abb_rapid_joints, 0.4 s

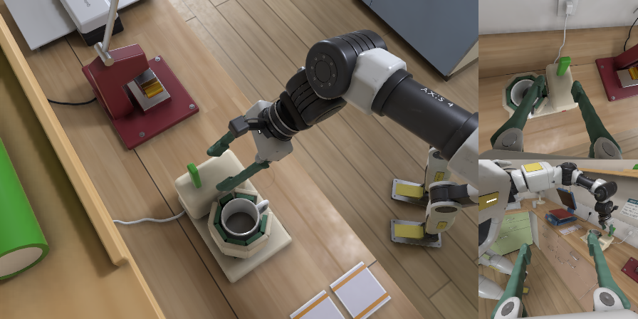R joints 86 52 -27 123 -60 36 -115, 446 -119 401, -10 95 -29, 95 18 26, 124. L joints 134 29 -113 77 -67 -22 -16, 808 360 193, 58 29 -76, 45 -89 0, 61. Torso joints 445. Camera 715 630 869, 9 -40 -91, -98 -19 -1
T_ROB_R: MoveAbsJ [86.2,52.1,-26.5,123.0,-60.2,35.9,-115.5], vmax, fine, tool0;
T_ROB_R: g_MoveTo 124.0;
T_ROB_L: MoveAbsJ [133.7,28.8,-112.9,77.2,-66.8,-22.2,-16.4], vmax, fine, tool0;
T_ROB_L: g_MoveTo 60.6;
Set_torso [445.0];

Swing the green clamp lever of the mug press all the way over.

T_ROB_R: MoveAbsJ [86.1,52.1,-26.5,123.0,-60.1,35.9,-115.5], vmax, fine, tool0;
T_ROB_L: MoveAbsJ [131.4,15.8,-112.4,58.1,-76.7,-20.0,-6.1], vmax, fine, tool0;
T_ROB_L: g_MoveTo 57.6;
